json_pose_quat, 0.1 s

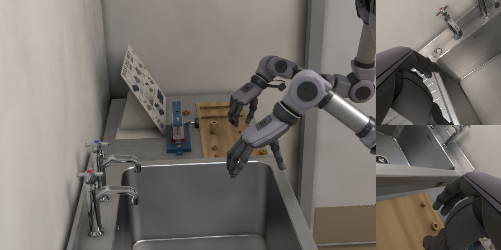R 466 -248 118, 18 -1 -98, 81 57 14, 44, tips 15 17 124, 23 77 126, 5 76 126, -11 40 66, -27 38 59. L 520 425 293, 0 0 -100, -100 0 0, 96, tips 15 12 123, 26 -105 124, 5 -106 125, -16 -106 122, -40 -102 103. Base. Camera 715 1608 923, -3 -92 -40, -100 4 -3
{"right": {"position": [0.466, -0.248, 0.118], "rotation": [0.082, 0.465, 0.881, 0.038], "gripper": 0.044, "thumb": [0.015, 0.017, 0.124], "index": [0.023, 0.077, 0.126], "middle": [0.005, 0.076, 0.126], "ring": [-0.011, 0.040, 0.066], "little": [-0.027, 0.038, 0.059]}, "left": {"position": [0.520, 0.425, 0.293], "rotation": [0.000, 0.707, -0.707, 0.000], "gripper": 0.096, "thumb": [0.015, 0.012, 0.123], "index": [0.026, -0.105, 0.124], "middle": [0.005, -0.106, 0.125], "ring": [-0.016, -0.106, 0.122], "little": [-0.040, -0.102, 0.103]}, "base": [0.000, 0.000, 0.000]}

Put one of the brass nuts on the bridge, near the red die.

{"right": {"position": [0.420, -0.224, 0.107], "rotation": [0.095, 0.405, 0.908, 0.048], "index": [0.024, 0.077, 0.126]}}
